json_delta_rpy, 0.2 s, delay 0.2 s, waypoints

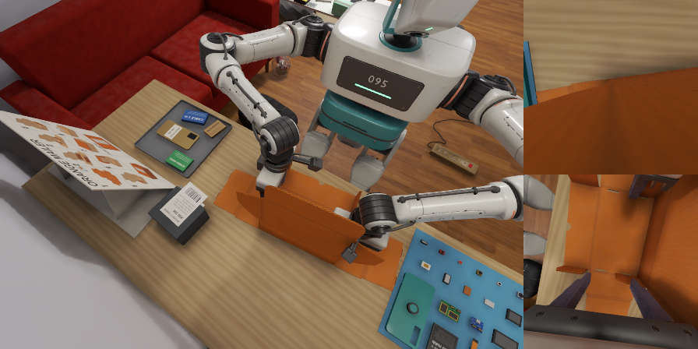R 477 -106 84, 3 1 -100, 99 11 3, 92. L 482 122 15, 0 0 -100, 11 -99 0, 2. Base. Camera 741 20 735, -40 -25 -88, -53 85 0

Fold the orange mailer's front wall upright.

{"right": {"position": {"x": -58.3, "y": -0.9, "z": 10.0}, "rotation": {"roll": -0.1, "pitch": 1.5, "yaw": 0.0}, "grip": 0.83}, "left": {"position": {"x": -0.4, "y": 1.1, "z": -14.1}, "rotation": {"roll": 0.0, "pitch": 0.3, "yaw": 0.6}, "grip": 0.00}, "base": {"forward": -0.1, "left": -0.1, "turn_left": 0.0}}
